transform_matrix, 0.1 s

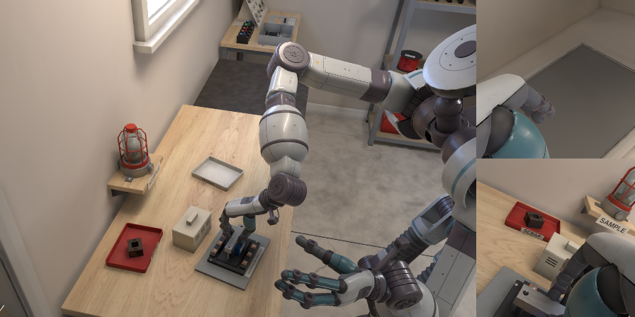R 735 72 976, 10 3 -99, 84 -53 6, 16, tips 22 39 153, 30 76 155, 6 76 154. L 678 424 1290, 83 -53 17, -48 -84 -27, 119, tips 21 14 152, 30 -130 154, 6 -130 154. Camera 907 928 1952, -15 -78 -61, -99 15 5
right matrix: 0.527 0.845 0.097 0.735 0.846 -0.532 0.033 0.072 0.080 0.065 -0.995 0.976; gripper: 0.016; thumb: 0.022 0.039 0.153; index: 0.030 0.076 0.155; middle: 0.006 0.076 0.154
left matrix: -0.289 -0.476 0.830 0.678 -0.141 -0.837 -0.529 0.424 0.947 -0.270 0.175 1.290; gripper: 0.119; thumb: 0.021 0.014 0.152; index: 0.030 -0.130 0.154; middle: 0.006 -0.130 0.154

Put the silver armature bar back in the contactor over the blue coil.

right matrix: 0.526 0.845 0.099 0.735 0.846 -0.531 0.034 0.072 0.082 0.066 -0.995 0.973; gripper: 0.002; thumb: 0.024 0.059 0.146; index: 0.029 0.061 0.150; middle: 0.006 0.068 0.151
left matrix: -0.290 -0.476 0.830 0.678 -0.141 -0.837 -0.529 0.423 0.947 -0.271 0.175 1.291
